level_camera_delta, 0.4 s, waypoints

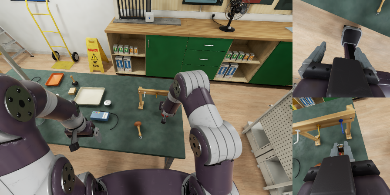R 135 691 546, 10 71 70, 99 -1 -14, 19. L -265 585 257, 0 100 -1, 100 0 4, 94. Base. Camera 900, 0 75 66, 100 0 0

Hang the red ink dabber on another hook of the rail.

R341506518500500500481 L499500500500500500500 B500500500
